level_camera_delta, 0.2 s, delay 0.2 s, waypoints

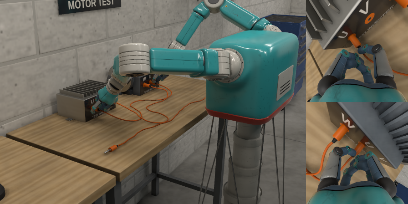R 16 540 1828, -46 84 28, 52 0 85, 13, tips 0 -12 116, -12 0 96, 0 14 121, 17 0 76. L -221 544 1424, -51 79 33, 53 -1 85, 28, tips 0 12 116, -12 0 96, 0 -30 123, 17 0 76. Base. Camera 600, 0 34 94, 100 -1 0

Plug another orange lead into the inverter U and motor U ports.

R499501500499500498513t500504497i494500488m500516502r500500503 L500504506500501500509t500507504i494500488m500500500r500500504 B500500500
